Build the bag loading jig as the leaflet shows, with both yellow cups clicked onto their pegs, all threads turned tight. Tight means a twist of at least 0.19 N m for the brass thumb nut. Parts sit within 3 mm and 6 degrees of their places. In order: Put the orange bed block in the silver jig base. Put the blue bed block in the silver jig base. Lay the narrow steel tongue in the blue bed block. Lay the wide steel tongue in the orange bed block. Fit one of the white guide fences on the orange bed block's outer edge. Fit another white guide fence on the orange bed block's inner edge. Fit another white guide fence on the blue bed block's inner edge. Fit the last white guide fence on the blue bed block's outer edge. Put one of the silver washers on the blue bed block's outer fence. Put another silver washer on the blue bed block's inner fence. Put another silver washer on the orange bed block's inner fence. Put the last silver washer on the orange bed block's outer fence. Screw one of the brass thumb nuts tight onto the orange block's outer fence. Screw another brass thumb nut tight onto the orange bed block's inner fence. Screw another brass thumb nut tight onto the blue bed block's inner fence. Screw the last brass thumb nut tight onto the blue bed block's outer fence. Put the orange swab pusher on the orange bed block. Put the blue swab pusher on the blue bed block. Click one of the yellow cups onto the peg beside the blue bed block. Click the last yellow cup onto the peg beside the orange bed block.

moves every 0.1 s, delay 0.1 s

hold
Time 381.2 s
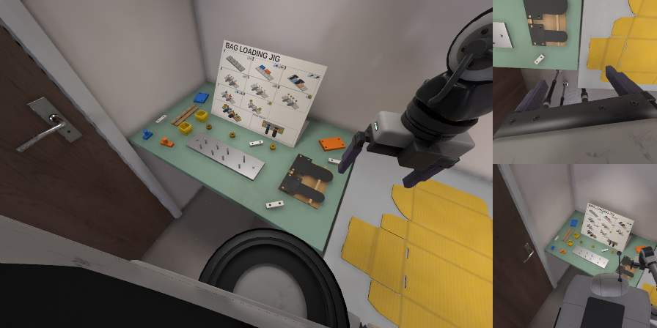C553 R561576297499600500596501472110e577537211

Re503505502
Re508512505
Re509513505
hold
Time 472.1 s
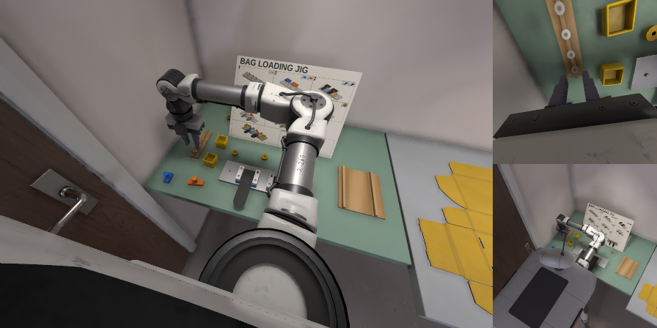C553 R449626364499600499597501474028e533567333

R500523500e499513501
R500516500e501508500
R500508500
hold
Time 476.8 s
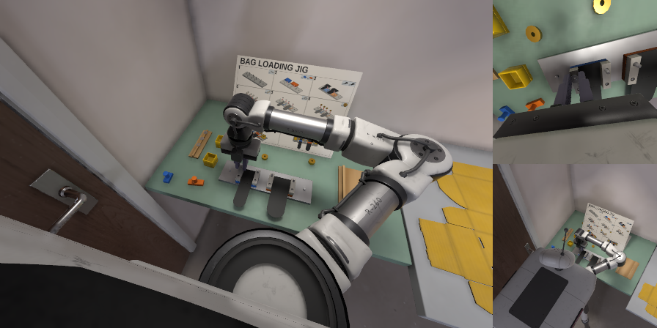C553 R494627339499600499596501470015e576569301

R500505501
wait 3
R500501500500500500513
hold
hold
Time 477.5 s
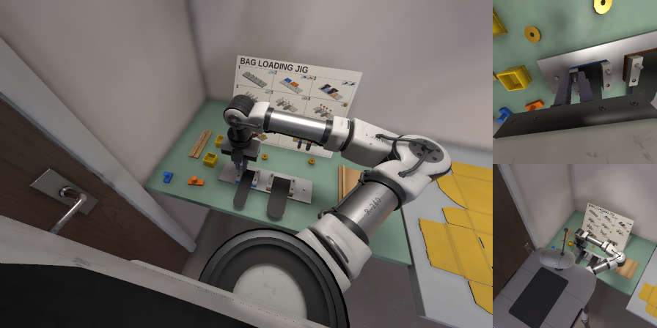C553 R494628339499600499596501470015e576569301

hold
hold
R500500500
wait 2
R500494500
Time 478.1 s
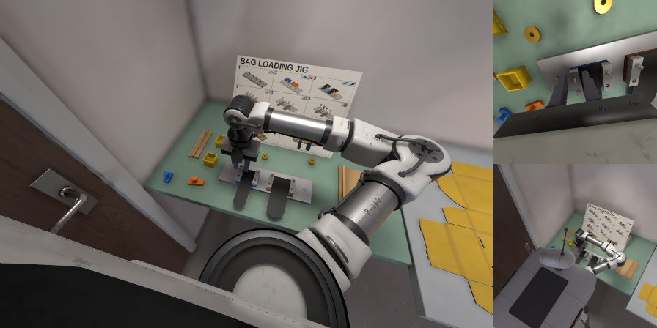C553 R494629339499600499596501470028e576569301

R499489500
R496486503
R490488508
R478490517500499500500
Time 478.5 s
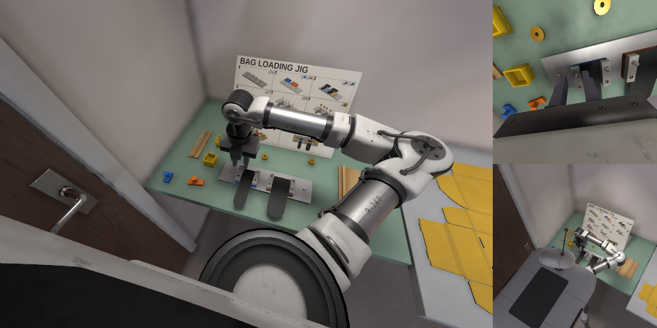C553 R493624340499600499596501470028e576567302

R468493524
R459497530
R456499533
R454500534500499500500
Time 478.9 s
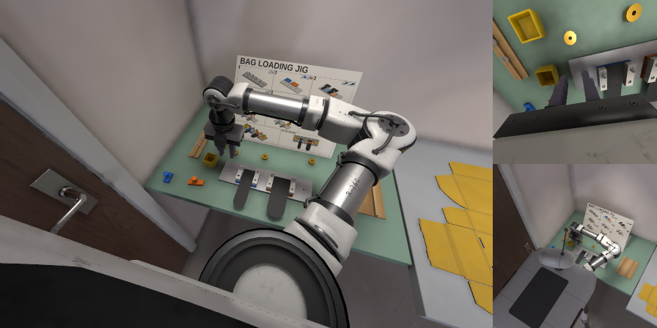C553 R480622350499600499596500471028e565565313

R453500535
R454500534500499501500
R456500533
R464501527
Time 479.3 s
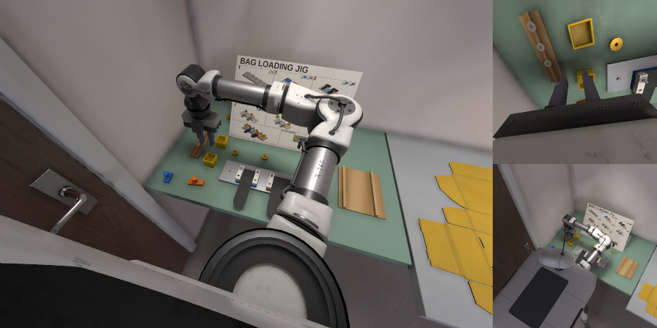C553 R461622364499600498596500472028e546565327

R472503521501499500500
R484504513
R493504507
R498503502
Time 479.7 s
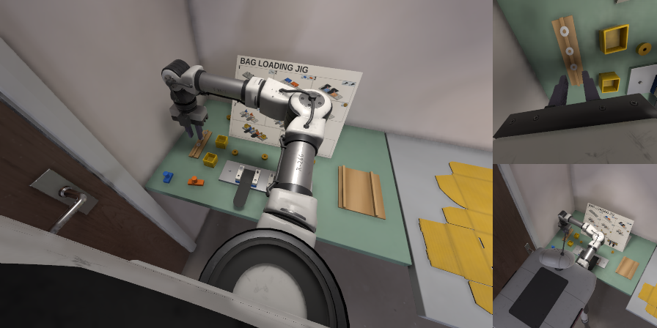C553 R451623372500600498596500473028e532565333

R500502500
R500501500
hold
hold
hold
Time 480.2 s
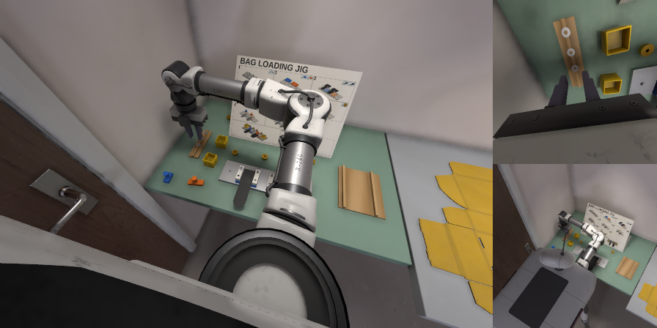C553 R451624372499600499596500473028e532566333

hold
R500506500
R500512500
R500520500
R500524500
R500523500
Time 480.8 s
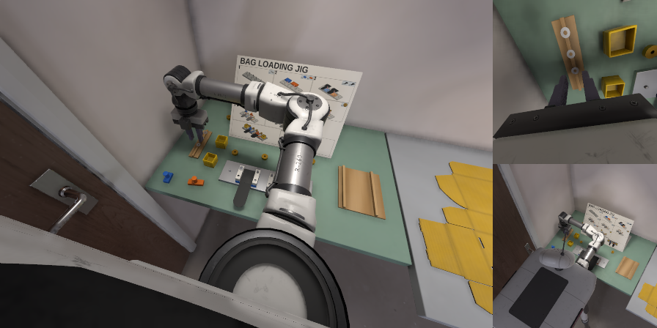C553 R451628372499600499596500473028e532568333

R500516500
R500508500
hold
hold
